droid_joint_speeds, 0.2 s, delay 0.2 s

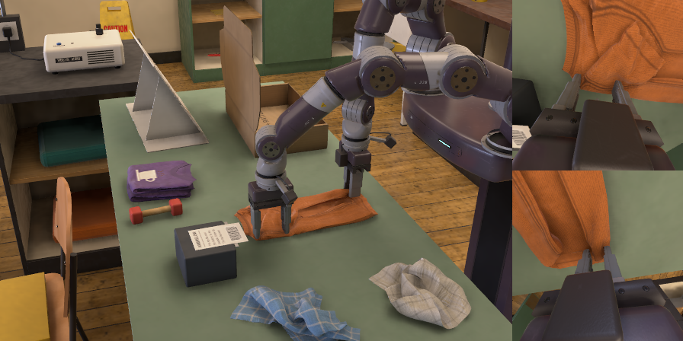R joints -29 26 37 108 -7 9 36, 324 -50 29, -1 -3 -100, 0 -100 3, 25. L joints -15 66 11 56 0 48 -75, 572 55 17, -1 0 -100, -100 -1 1, 60. Torso joints 729. Base. Camera 925 1226 815, -23 -85 -47, -96 27 -1

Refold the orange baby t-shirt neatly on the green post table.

[-0.02, 0.08, 0.03, -0.07, -0.04, -0.06, 0.07, 0.73, 0.00, 0.00, 0.00, 0.00, 0.00, 0.01, 0.00, 0.36, -0.003, 0.000, 0.000, 0.00]
